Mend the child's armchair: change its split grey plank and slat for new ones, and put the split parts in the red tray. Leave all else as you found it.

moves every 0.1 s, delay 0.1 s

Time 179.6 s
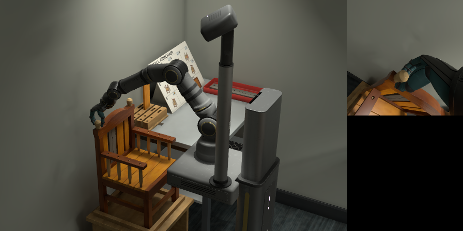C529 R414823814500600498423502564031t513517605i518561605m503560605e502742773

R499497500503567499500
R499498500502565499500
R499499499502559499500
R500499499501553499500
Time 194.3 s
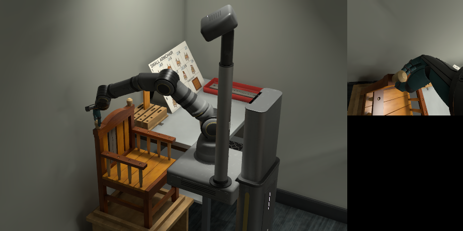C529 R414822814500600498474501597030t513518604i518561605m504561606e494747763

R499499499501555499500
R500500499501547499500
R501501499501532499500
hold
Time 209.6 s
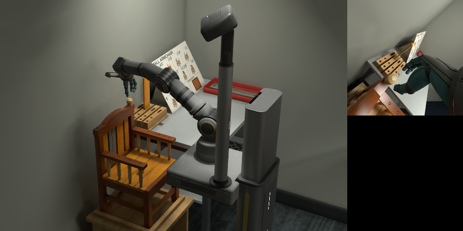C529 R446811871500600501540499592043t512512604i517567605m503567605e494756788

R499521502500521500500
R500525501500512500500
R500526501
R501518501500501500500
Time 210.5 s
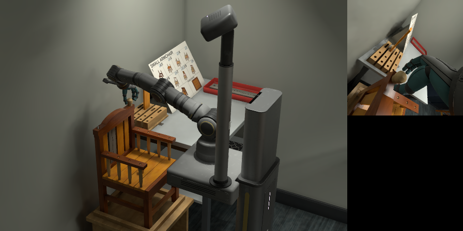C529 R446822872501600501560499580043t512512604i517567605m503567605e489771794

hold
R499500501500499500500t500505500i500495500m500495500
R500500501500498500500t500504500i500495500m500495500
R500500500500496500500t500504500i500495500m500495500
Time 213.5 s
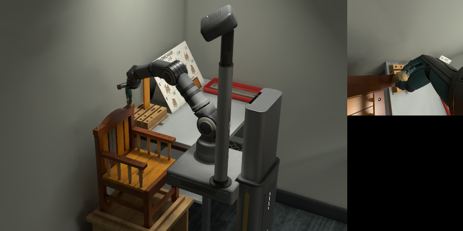C529 R446822872500600500466500594023t514521604i518557605m503555605e502749791

R500501501500441500500
R500500501500441500500t499512497
R500499501499441501500
R500499502499441501500t499512497i500491498
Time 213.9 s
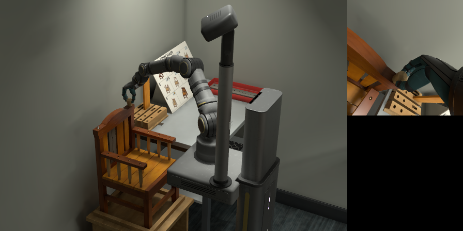C529 R446822872502600501413501549023t514521604i517557605m503555605e519750806

R500499502499443501500
R500499501499452501500
R500499501499470501500
hold
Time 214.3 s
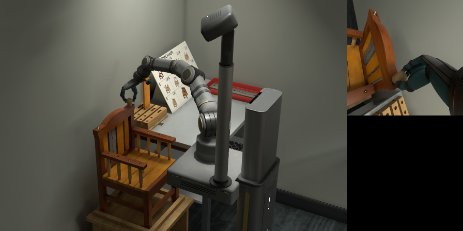C529 R445822872500600501401500486023t514521604i518557605m503555605e522767818

R501499501500496500500
hold
Rt498511497m500497499
hold
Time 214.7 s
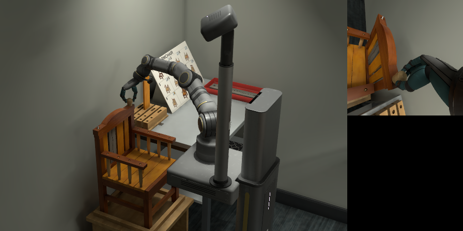C529 R445822872500600500402500480023t514521604i518557605m503555605e519772819

R500500501500501500500t498507499i500494499m500498500
R500500501500503500500t500501500i500499500m500499500
R500499501500511500500t500499500i500501500m500501500
R500499501500530500500t500499500i500502500m500502500
R501500500501548500500t500498500i500502500m500503500
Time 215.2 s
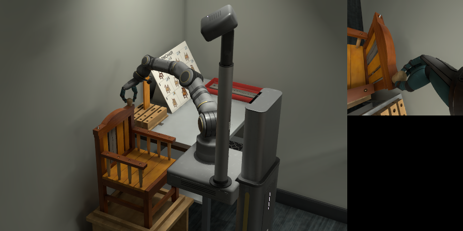C529 R445822873500600500401500487026t514519605i518559606m503556605e520770819

R502501498501560500500
R502501498501564500500
R501500499501565500500m500502500
R500499500501565501500
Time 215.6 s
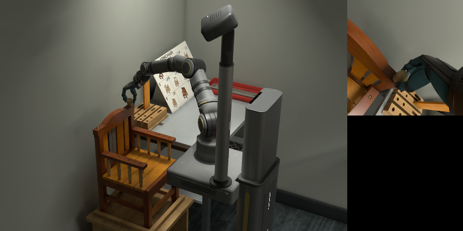C529 R446823872501600500417501555029t514518605i519561606m503558605e522752809

R500497500501565501500i499500500
R500495500502565501500
R499496500502565500500
R498496500502564499500t499500500
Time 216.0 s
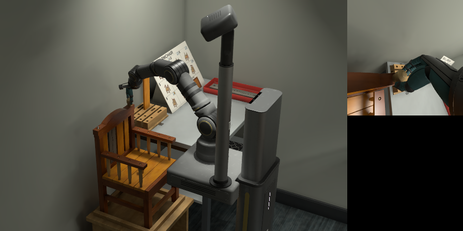C529 R447823872499600499481501598030t514518605i518561606m503560605e504748792

R498498500502559498500
R498499500501553498500
R498500498501540499500
R499501498500524499500t501502500
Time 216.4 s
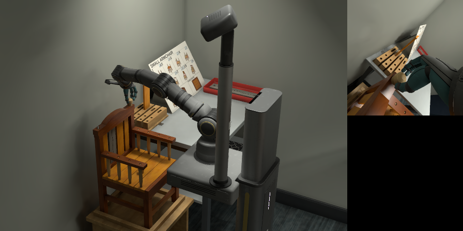C529 R446822873500600501549500587032t512516605i518561606m503560605e490763790

Rt501503500
hold
hold
Rt501501499
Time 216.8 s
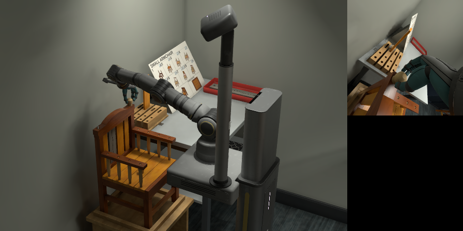C529 R446822872500600501561499580030t513518605i518561606m503560605e488773795

hold
Rt500501500i500496500m500497500
R501500500500499500500t499500500i500494500m500495500
R501500500500498500500t499499500i500494500m500495500
R500500500500496500500m500495500
R500500500500494500500i500499499m500495500
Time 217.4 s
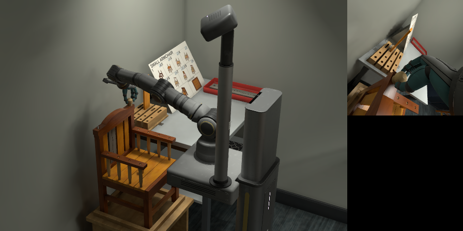C529 R446822872501600501560499580027t513517604i518557606m503556605e488772794

R500499500500491500500m500495500
R500499500500486500500t500503500i500495499m500499499
R500499501500471500500t501508499i500492499m501499499
R500500501500454500500t501512498i500490498m501497498e522452485
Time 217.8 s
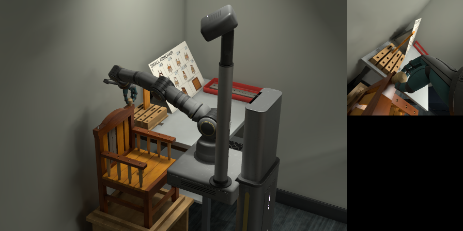C529 R446822872501600501551499586025t513517604i518556605m503553606e489767792

R500500500500442500500t501512498
R500500499499438500500t501513498i499491498m500496499
R500501499499438500500
R500502500499438500500t500511498i499489497
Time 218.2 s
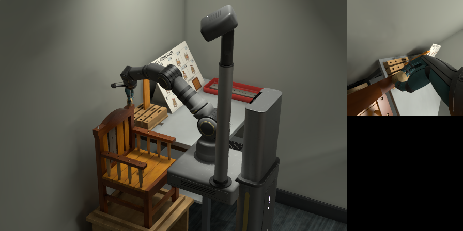C529 R446822872501600501492499600023t513519604i518556606m504553605e498751789

R500502500499438500500m500495498
R500501500499438500500
R500501500499438500500
R501500500499438501500
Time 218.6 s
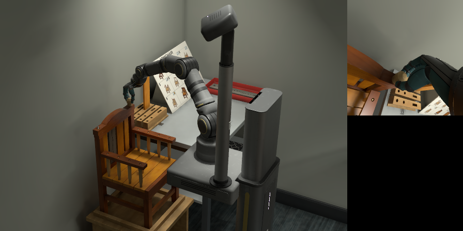C529 R445822872502600501425500567023t513520604i517556606m503553605e516748802

R501500501498440501500
R501499501498444501500
R502500501498459501500
R502500501499477501500
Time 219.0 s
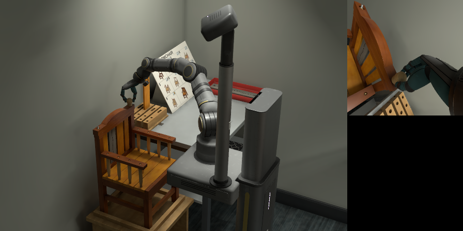C529 R445822872501600501400501499023t513519605i518555606m503553605e523764817

Rt499511497m501497499
hold
hold
R502500501500503499500t499510498i500490497m500497499
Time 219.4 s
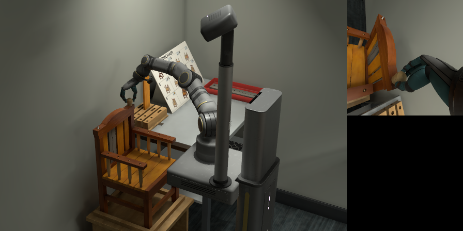C529 R445822872499600501402499479023t513519604i518555606m504553605e519772819

R502500501500508499500t500505499i500496499m500499499
R502500501500524499500t501500500i500501500m499500500
R503500501500542500500t500499500m500501500
R503501500500556500500t501498500i499502500m500502500
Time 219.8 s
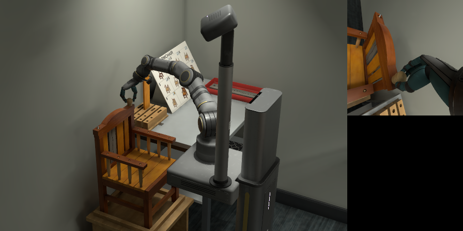C529 R445822872500600501401500488024t513518604i518556606m503553605e521768819

R503501499500563500500t501498500i500502500m500503500
R502501499500565500500t500497500i500503500m500503500
R502500500501566501500t500498500m500502500
R502498501501566501500t500501500
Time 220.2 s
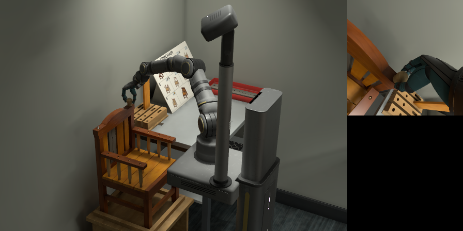C529 R446823872502600500417501556030t514516604i518560606m503557606e520750806

R502496502502566501500m501500499
R501495502502566500500
R500495501503566500500
R499497500503562500500i500501499m500503500
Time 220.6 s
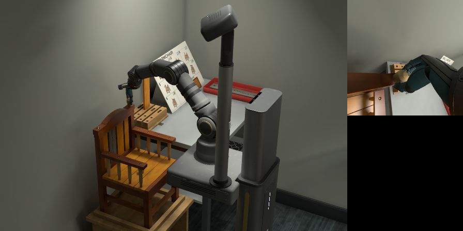C529 R446823872500600499481501598030t514517604i518561606m504558605e501750790

R499498500502557500500t499501500i500500499
R499499500501548499500
R500500500501531499500
hold
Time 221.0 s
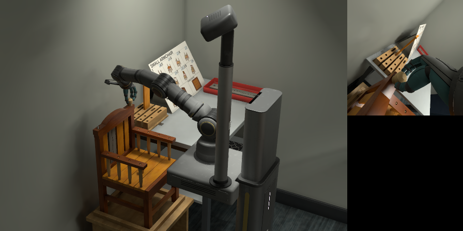C529 R446822872500600501550500587031t513517604i518561605m504561605e489766791

R501500499500504500500
hold
hold
hold
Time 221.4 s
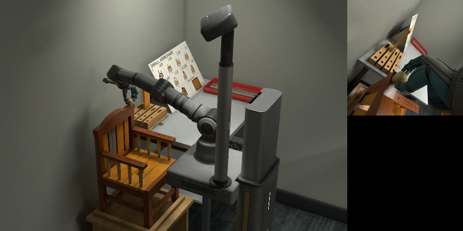C529 R446822872500600501560499580031t513517604i518561605m504561605e488772794

R500499500500499500500t500504500i500497500m500497500
R500499501500498500500t500505500i500496500m500495500
R500499501500496500500t500502500i500496500
R501499501500495500500t500499500i500495500m500495500
R501499500500491500500i500501500m500495500
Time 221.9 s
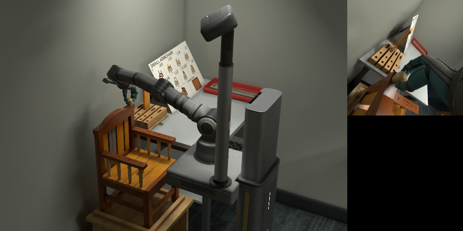C529 R446822872500600501559499581026t513519605i518558605m504557605e489771794

R501499500500486500500i500501500
R500499501500470500500t500505500i500498500m499500500
R500500501500454500500t500510498i500494499m500500499
R501500500500443500500t500508499m500499499e533450493
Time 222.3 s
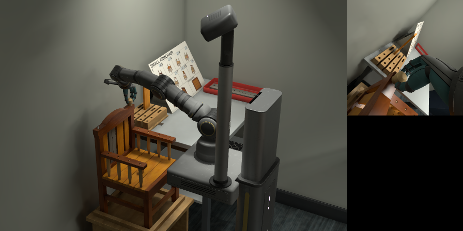C529 R446822872500600501543499590026t513518605i518558605m504554606e490764790

R501500500500439500500t500509498m500498499
R501501501499438500500t499509498i499494498m500497499
R501501501499437500500t499509498i499493498m500496499
R501501501499438500500t499510498i499491498
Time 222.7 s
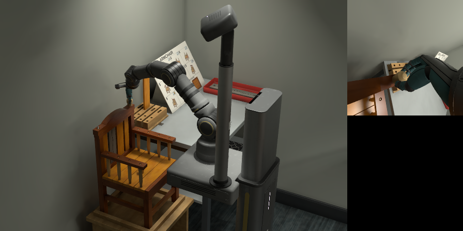C529 R446822872501600500473500596024t514520605i518557605m503555605e502749791

R500500501500438500500
R500500501499438500500t498510498
R500499502499438501500m501495498
R501499502498441502500
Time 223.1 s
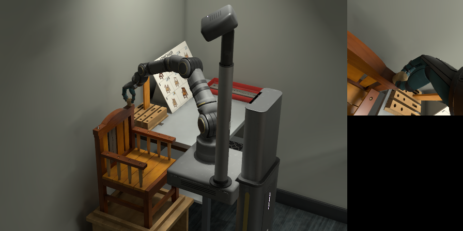C529 R445822872502600501414501552023t513520605i517557605m503555605e520751807

R501499502499444502500
R502500502499458501500
R502500502499476500500
R502500502499492500500t499512497i500493498m500497499
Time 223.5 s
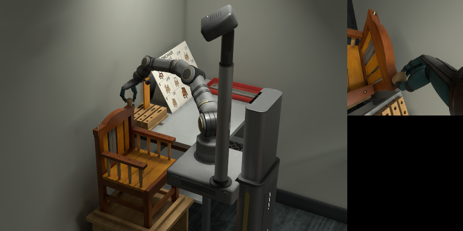C529 R445822872500600501401500486023t513519605i517556605m504554605e521768819

hold
hold
R502500501499502500500t499508498i500494498m500498499
R501500501500507500500t499502500i500498500m500499500
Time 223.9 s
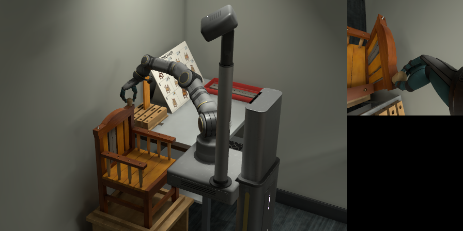C529 R445822872500600501402500479023t514520605i518556605m504555605e519772819

R501499502500524500500t500499500i499500500m500501500
R501499501500542500500t500498500i499501500m500501500
R502500500500556500500t500498500i500502500m500502500
R502502499500562500500t500498500i500502500m500503500
